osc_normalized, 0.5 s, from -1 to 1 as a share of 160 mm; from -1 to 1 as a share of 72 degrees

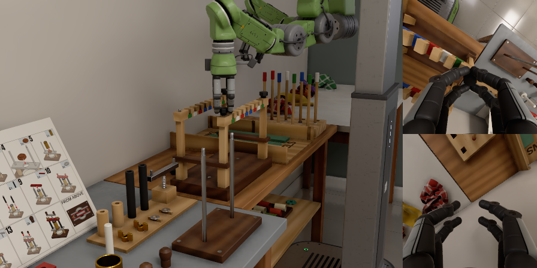R 504 -347 1037, 1 3 -100, 56 83 3, 33, tips 18 -25 146, 18 25 147, -18 24 146, -18 -25 147. L 178 591 1023, 0 0 -100, -50 86 0, 0, tips 19 7 145, 18 -7 146, -18 -6 146, -18 8 146. Base. Camera -407 1739 1301, 48 -84 -26, -87 -49 -2

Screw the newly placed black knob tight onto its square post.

[0.000, 0.000, 0.000, 0.000, 0.000, 0.000, 0.48, 0.000, 0.000, 0.000, 0.000, 0.000, 0.000, 0.000, 0.000, 0.000, 0.000, 0.000, 0.000, 0.002, 0.001, 0.002, 0.005, -0.003, -0.795, 0.99, -0.005, 0.005, 0.007, 0.000, -0.008, -0.004, 0.000, -0.007, -0.006, 0.000, 0.006, -0.003, 0.000, 0.000, 0.000]
